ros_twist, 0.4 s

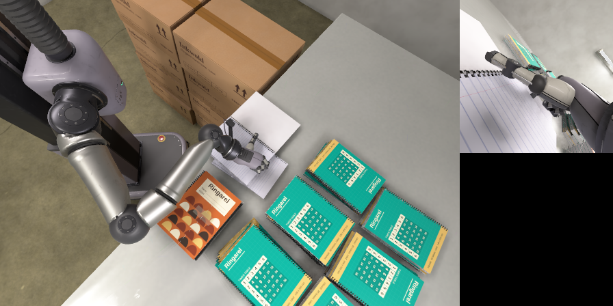R 544 -251 869, 36 -19 -91, 81 -43 41, 24, tips 99 7 51, 18 54 105, 4 34 54, -8 31 49. Camera 416 -447 1575, 5 33 -94, 100 -7 3

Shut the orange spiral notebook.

twist: {linear: {x: -0.049, y: 0.052, z: 0.002}, angular: {x: 0.00, y: 0.00, z: 0.00}}
gripper: {position: 0.027}
thumb: {thumb_x: 0.000, thumb_y: 0.000, thumb_z: 0.000}
index: {index_x: 0.001, index_y: 0.008, index_z: 0.000}
middle: {middle_x: 0.000, middle_y: 0.000, middle_z: 0.000}
ring: {ring_x: 0.000, ring_y: 0.000, ring_z: 0.000}
